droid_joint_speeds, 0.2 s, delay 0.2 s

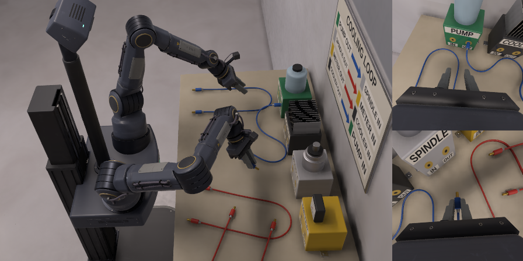R joints 10 57 60 95 -90 85 -73, 538 -71 89, 39 -21 -90, -56 -83 -5, 14. L joints -48 29 -69 113 -129 -14 -52, 534 299 136, 64 9 -76, 13 -99 0, 32. Torso joints 486. Base. Camera 415 -1143 1386, -4 69 -72, 100 0 -6

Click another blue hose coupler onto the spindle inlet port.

[0.19, 0.06, -0.01, 0.11, -0.43, -0.39, -0.51, 1.00, 0.01, 0.00, 0.01, 0.00, 0.00, 0.01, -0.01, 0.71, 0.001, 0.000, 0.000, 0.00]
